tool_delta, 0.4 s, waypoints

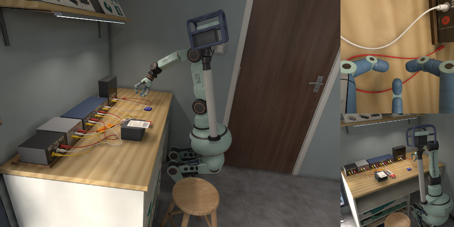R -211 504 1542, -49 86 -14, -65 -25 72, 32, tips 0 -24 133, 21 12 132, -20 12 133. Base. Camera 569, 3 39 92, 100 -7 0

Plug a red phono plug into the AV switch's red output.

R535557551480494532501t500500500i500500500m500500500 B500500500
